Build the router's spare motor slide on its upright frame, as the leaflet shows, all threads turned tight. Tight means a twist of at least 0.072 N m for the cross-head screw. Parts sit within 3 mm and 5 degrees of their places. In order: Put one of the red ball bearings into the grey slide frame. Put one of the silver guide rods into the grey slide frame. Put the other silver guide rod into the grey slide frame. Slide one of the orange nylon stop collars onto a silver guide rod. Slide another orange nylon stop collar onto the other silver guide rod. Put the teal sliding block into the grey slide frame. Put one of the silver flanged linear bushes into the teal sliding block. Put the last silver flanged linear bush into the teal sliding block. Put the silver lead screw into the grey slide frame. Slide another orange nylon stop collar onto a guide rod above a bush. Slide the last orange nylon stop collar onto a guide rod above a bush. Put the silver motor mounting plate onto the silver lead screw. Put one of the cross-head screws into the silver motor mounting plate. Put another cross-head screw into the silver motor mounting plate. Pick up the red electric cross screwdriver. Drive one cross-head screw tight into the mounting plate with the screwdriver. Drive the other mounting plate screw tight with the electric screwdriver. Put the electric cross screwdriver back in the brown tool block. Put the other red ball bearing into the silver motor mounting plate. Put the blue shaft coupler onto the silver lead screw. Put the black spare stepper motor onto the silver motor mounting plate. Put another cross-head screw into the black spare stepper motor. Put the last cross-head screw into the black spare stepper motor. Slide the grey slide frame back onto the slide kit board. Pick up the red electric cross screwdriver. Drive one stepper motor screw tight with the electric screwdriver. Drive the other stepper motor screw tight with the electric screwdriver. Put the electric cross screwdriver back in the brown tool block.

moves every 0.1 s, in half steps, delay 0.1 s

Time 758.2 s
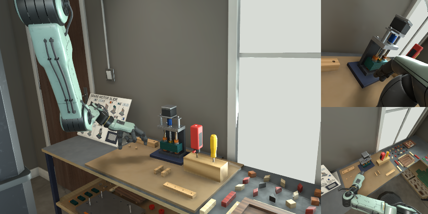C515 R456635582522597512597479492115t520487647i531623650m508625650r487549580e419568490

hold
R508488491500496500500t500506501i500499500
R515478481500492503500t500509501i500496500m500496500
R526466468498488504500t500511501i500494500m500493500
R534456459498484504500t500510500i500494499m500490500
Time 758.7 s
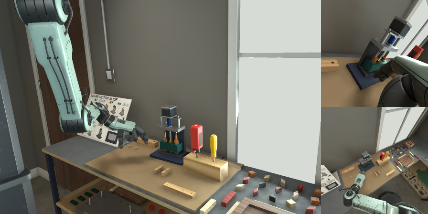C515 R457633581520597512598480495109t520493648i531618651m508624650r487549580e420570486

R538450454498482504500t500510500i500495498m500490500
R544444449497480502500t499510500i500494499m500489500
R547438446495478504500t500511500i500492500m500489500
R549436442495476504500t500511500i500490500m500489500
R551434441495476504500t500504500i500490500m500490500
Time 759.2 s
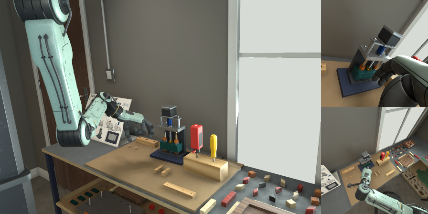C515 R470617566513598513597485517075t520511649i530606650m508605650r487549580e423576463

R552432440495476504500t500503500i500496500m500495500
R556434442495474504500t500502500i500496500m500496500
R563440447494474502500t500501500i500499500m500498500
R571450454492474503500t500510500i500494500m500494499r500500497
R582466465492474503500t500501500i500498500m500499500r500499500
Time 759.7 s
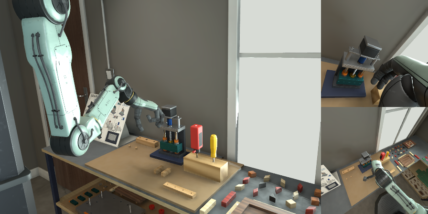C515 R483600552507599511592489539062t520516649i530598650m508597650r487549580e424577455

R593478477494476502500r500500501
R599486482494476502500
R602490485493474500500
R603490487493476500500
R602490488493476500500
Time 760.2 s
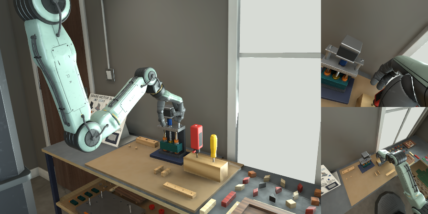C515 R512594544501600505578496563059t519517649i530596650m508596650r487548580e438574464

R596490487494476499500
R584492489494480499500
R560494492497486500500
R534496495499492498500
R513498498
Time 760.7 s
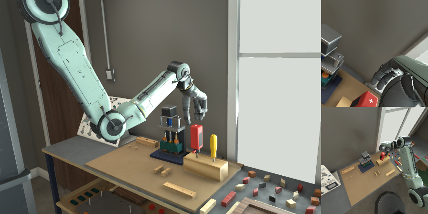C515 R534592542500600500564500576059t519517649i530596650m508596650r487549580e454569470

R503498500500500500500
R500498500500500500500
R500500500
R500506500
R497520500
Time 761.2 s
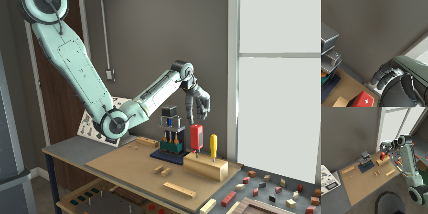C515 R535592541500600500564500577059t519517649i530596650m508596650r487549580e454569470

R497532500
R499534498
R499532498500502500500
R499528498
R499524498
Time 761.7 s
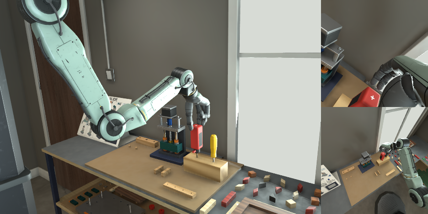C515 R534599541500600500564500576059t519517649i530596650m508596650r487549580e452570469

R500520500
R500520500
R500520500
R500520500
R500520500
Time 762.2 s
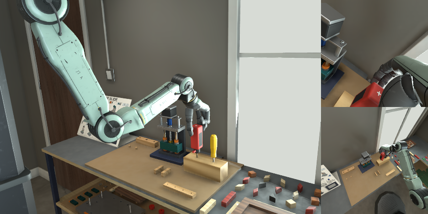C515 R534606541500600500565500576059t519517649i530596650m508596650r487549580e450571468

R500518500
hold
R500502500
hold
hold
Rt500502500i500498500m500497500
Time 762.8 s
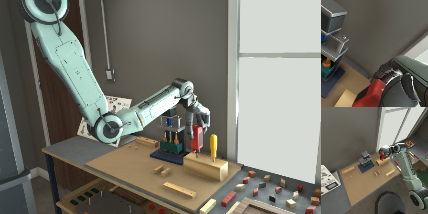C515 R534609541500600500565500576059t519517649i530596650m508596650r487549580e450571467

Rt500505500i500495500m500495500
Ri500495500m500495500
Rt500504500i500495500m500495500
Rt500504500i500494500m500495500
Rt500504500i500494500m500494500
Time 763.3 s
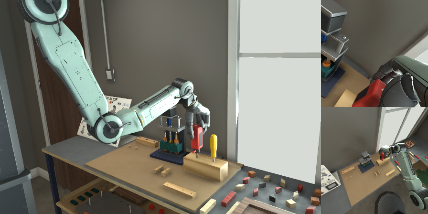C515 R534609541500600500565500576048t520522649i530590650m508589650r487549580e450571467

Rt500504500i500494500m500494500
Rt500504500i500499500m500500499
Rt500504500
Rt500506499i500494499m500495499r500500499
Rt501517496i499487497m499487497r500500496
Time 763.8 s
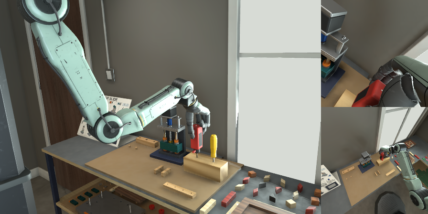C515 R534609541500600500565500576040t520527649i531586650m508587650r487549580e450571467

Rt502528492i498482496m499483495
Rt503530491i498483496m499484495r500500496
Rt503531490i498482495m500483494r500500497
Rr500500497
Rr500500497
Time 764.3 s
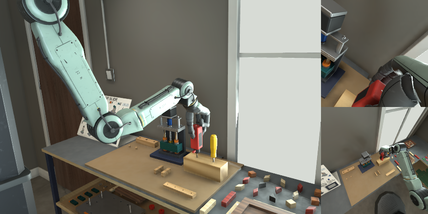C515 R534609541500600500565500576036t520529648i531583650m509584650r487549574e450571467

Rr500501497
hold
R499494498t503530491r500501497
R499486498
R500474500r500501497
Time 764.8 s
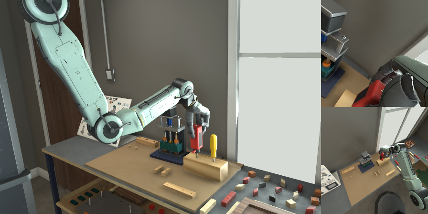C515 R534609541500600500565500576036t520528648i531583650m509583650r487550569e450571467

R500466500
R498464501
R500462500
R500460500
R500462500
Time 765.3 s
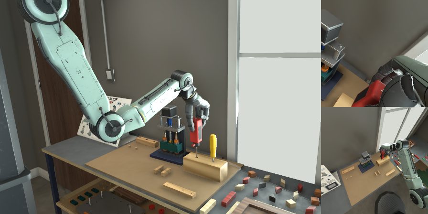C515 R534599541500600500565500576036t520528648i531583650m509583650r487551568e452570469

R500464500
R498460504
R492454513
R486444528500498500500
R478432547499496498500
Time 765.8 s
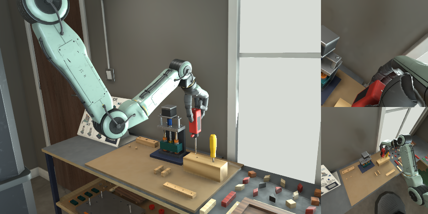C515 R533587544500600500564500577036t520528648i531583650m509583650r487551568e455568472

R472424559
R470422563498496501500
R468422564498496501500
R467422563500496500500
R469422561500496500500
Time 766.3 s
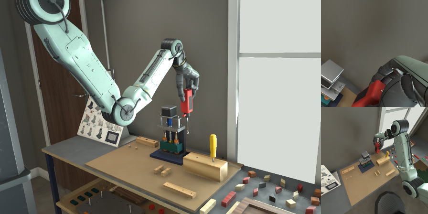C515 R525569560501600499562501579036t520528649i531583650m509583650r487551568e460563484

R469420561500496500500
R471428557500496500500
R478452547
R484476532
R492492513500498500500
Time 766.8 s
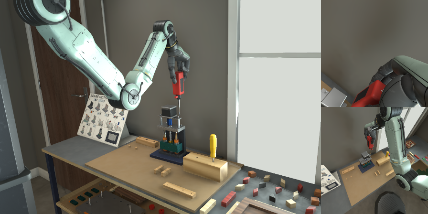C515 R518552575501600498560501580036t520528649i531583650m509583650r487551568e463553499

R498500501
Rm498484495r500501500
hold
hold
R498500497
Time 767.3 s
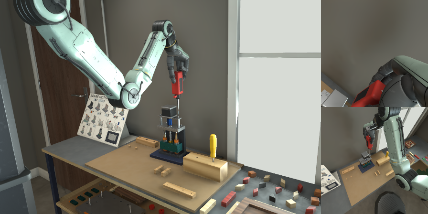C515 R517552575501600498559501581036t520528649i530583650m507583650r486552568e463552500

R496504495
R498504497
R499502498
R499504498
R497506500
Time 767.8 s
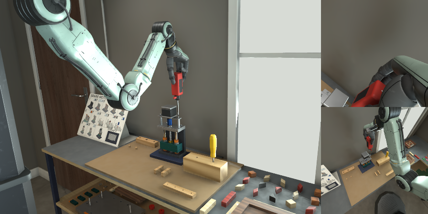C515 R517553575501600499559501581036t520528649i530583650m507583650r486552568e463553499

R500508500
R500512500
hold
R500512500
hold
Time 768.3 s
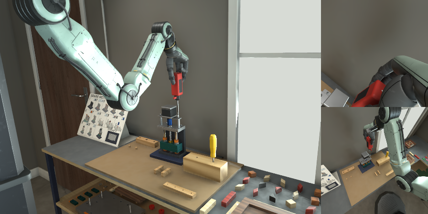C515 R517553575501600499559500581035t520528648i530583650m507583650r486552568e462554499

hold
hold
hold
R500512500t502531490
hold
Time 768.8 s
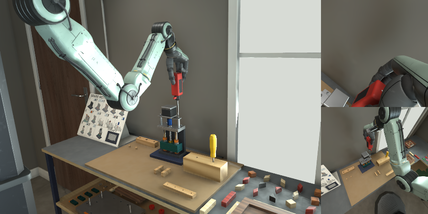C515 R517554575501600499559500581035t520528648i530583650m507583650r486552568e462554499

hold
hold
hold
hold
hold
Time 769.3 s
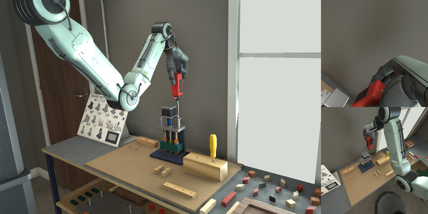C515 R516554575501600499559500581036t519528648i530583650m507583650r486552568e462554499

hold
R500512500
R500514500
hold
hold
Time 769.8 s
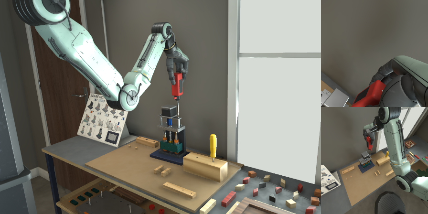C515 R516554575501600499559500581035t519528648i530583650m507583650r486552568e462554499

hold
hold
hold
hold
R502514499
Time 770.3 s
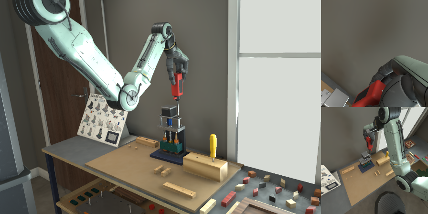C515 R516554575501600499559500581035t519528648i530583650m507583650r486552568e462554499

hold
hold
hold
hold
hold
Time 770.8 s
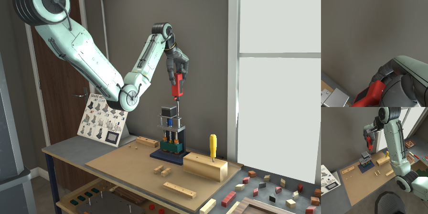C515 R517554575501600499559500581036t519528648i530583650m507583650r486552568e462554498

R500512500
hold
hold
R500512500
hold
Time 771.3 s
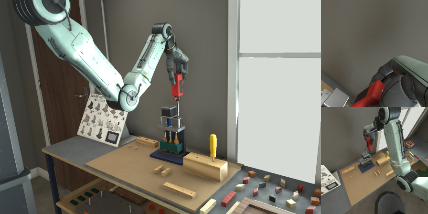C515 R517554575501600499559500581036t519528648i530583650m507583650r486552568e462554498

hold
R500512500
hold
hold
R500512500
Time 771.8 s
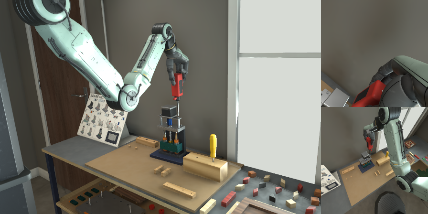C515 R517555575501600499559500581036t519528648i530583650m507583650r486552568e462554498

hold
hold
R500512500
hold
hold
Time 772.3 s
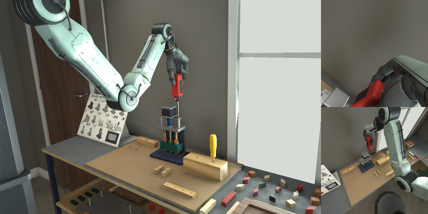C515 R517555575501600499559500581036t519528648i530583650m507583650r486552568e462554498

R500512500
hold
hold
hold
hold
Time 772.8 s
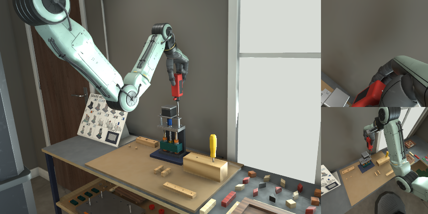C515 R517555575501600499559500581036t519528648i530583650m507583650r486552568e462554498

hold
hold
hold
hold
hold
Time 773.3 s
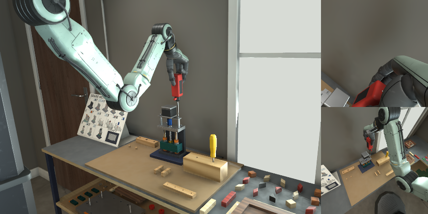C515 R516555575501600499559500581035t518528648i530582650m508583650r486552568e462554498

hold
hold
hold
Rt509532491i498486496m500484494
hold
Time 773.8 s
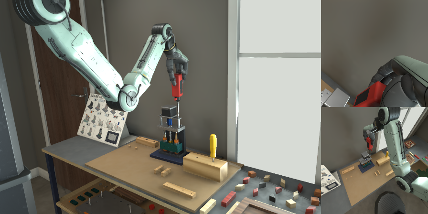C515 R516555575501600499558500581035t513527648i531580649m508584650r486552568e462554498

hold
Rt513532491m498483494
hold
Rt515532491
hold
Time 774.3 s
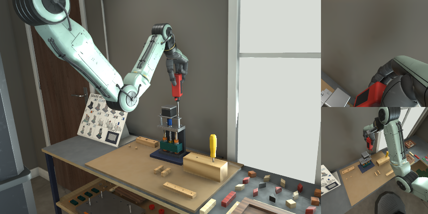C515 R516555575501600499557500582035t512528648i531580649m509584650r486552568e462554498

Rt516532491
hold
Rt517533490m498482494
hold
Rt519533490
